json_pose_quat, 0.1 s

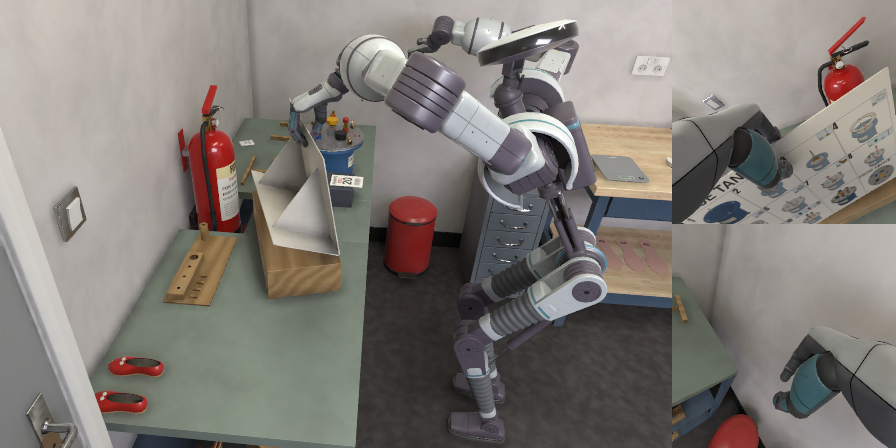R 492 -784 271, 4 -2 -100, 63 -77 4, 9, tips 21 37 153, 23 79 155, 9 54 93. L 660 185 378, 4 2 -100, -89 -46 -5, 0, tips 22 -48 152, 30 -66 154, 7 -65 153. Base. Camera 241 1470 1006, 21 -80 -56, -96 -27 3
{"right": {"position": [0.492, -0.784, 0.271], "rotation": [0.017, 0.941, 0.337, 0.016], "gripper": 0.009, "thumb": [0.021, 0.037, 0.153], "index": [0.023, 0.079, 0.155], "middle": [0.009, 0.054, 0.093]}, "left": {"position": [0.660, 0.185, 0.378], "rotation": [0.021, -0.855, 0.518, -0.013], "gripper": 0.000, "thumb": [0.022, -0.048, 0.152], "index": [0.030, -0.066, 0.154], "middle": [0.007, -0.065, 0.153]}, "base": [0.000, 0.000, 0.000]}

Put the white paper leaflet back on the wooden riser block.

{"right": {"thumb": [0.022, 0.037, 0.154]}, "left": {"position": [0.660, 0.185, 0.373], "rotation": [0.022, -0.855, 0.518, -0.013], "thumb": [0.024, -0.064, 0.146], "index": [0.029, -0.054, 0.149], "middle": [0.007, -0.058, 0.149]}}
